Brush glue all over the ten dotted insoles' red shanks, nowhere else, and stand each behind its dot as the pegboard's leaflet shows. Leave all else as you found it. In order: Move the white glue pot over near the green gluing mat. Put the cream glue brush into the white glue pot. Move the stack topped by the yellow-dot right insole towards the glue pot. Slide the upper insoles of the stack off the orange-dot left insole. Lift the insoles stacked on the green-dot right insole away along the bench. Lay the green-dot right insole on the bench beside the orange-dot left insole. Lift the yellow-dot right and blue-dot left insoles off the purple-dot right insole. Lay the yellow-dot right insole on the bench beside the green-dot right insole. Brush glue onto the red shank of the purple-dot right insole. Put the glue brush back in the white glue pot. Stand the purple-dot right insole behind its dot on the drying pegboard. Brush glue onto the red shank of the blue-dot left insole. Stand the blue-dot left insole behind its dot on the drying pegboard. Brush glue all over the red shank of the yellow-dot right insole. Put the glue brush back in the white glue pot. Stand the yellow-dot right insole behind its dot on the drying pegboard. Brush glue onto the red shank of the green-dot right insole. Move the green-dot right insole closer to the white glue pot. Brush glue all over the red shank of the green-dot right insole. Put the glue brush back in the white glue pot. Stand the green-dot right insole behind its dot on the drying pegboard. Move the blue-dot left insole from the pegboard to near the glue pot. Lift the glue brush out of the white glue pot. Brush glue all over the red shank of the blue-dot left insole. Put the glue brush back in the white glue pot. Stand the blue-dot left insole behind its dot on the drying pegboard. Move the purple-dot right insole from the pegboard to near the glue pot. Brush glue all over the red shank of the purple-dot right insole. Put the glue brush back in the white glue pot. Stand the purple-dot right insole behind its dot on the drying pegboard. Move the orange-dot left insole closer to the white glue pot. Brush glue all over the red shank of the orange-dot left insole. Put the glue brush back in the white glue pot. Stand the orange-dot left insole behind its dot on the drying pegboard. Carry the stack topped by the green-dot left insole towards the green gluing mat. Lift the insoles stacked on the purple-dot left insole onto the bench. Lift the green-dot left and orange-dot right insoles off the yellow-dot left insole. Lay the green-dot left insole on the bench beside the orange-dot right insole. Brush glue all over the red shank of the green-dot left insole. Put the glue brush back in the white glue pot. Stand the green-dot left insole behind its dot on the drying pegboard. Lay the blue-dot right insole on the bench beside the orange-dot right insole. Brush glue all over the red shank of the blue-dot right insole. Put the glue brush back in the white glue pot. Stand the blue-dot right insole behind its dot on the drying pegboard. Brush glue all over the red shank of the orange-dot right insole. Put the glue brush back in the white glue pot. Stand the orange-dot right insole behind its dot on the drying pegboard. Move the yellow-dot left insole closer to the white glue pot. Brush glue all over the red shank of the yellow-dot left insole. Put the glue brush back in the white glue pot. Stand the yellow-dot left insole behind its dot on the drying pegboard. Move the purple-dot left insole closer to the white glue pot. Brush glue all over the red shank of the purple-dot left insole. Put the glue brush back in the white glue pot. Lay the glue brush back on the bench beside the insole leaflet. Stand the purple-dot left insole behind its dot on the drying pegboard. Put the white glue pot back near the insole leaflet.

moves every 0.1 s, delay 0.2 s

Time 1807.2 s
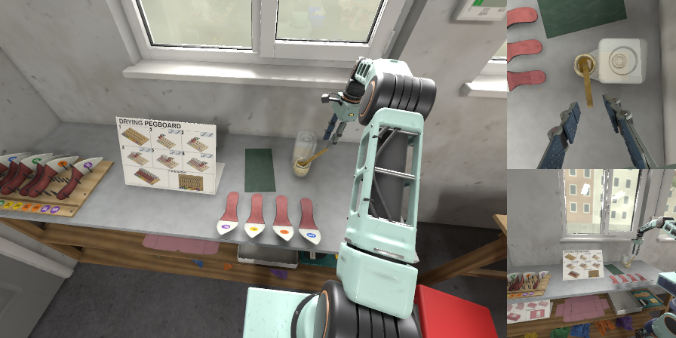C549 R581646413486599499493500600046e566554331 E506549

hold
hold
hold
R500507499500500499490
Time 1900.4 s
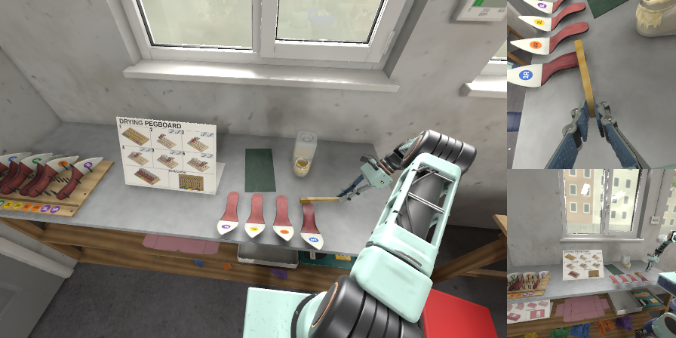C549 R595686370438576482498521598013e598580324 E506549

R511501500
R519501500500499499500
R522501500
R520500500
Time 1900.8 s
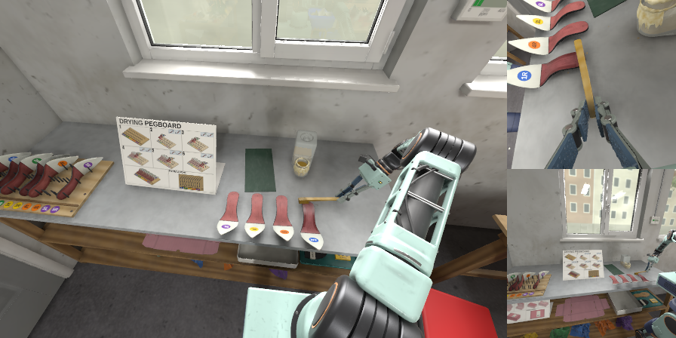C549 R596686370439577482498521598013e597579325 E506549

R504498499
R485496500
R475498500
R477500500
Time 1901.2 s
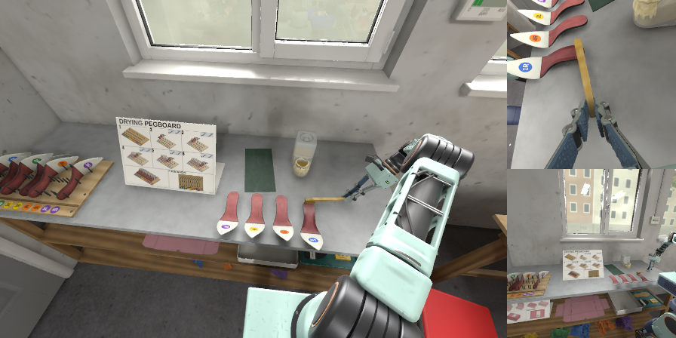C549 R600686370439577482498521598013e599584324 E506549

R488502500
R499502500500500500500
R511501500500500499500
R519500500
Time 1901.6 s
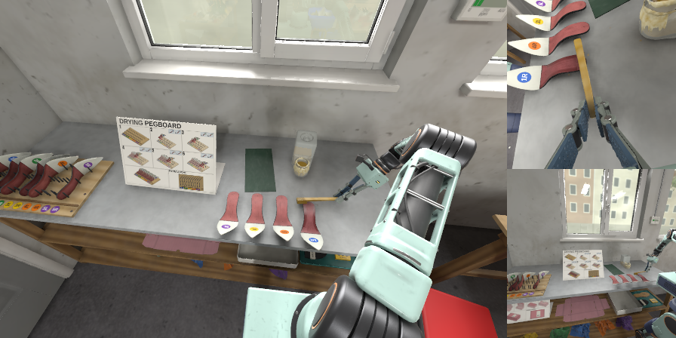C549 R593686370440578482498521598013e596577325 E506549

R522500500
R520501500
R504499500
R485497500
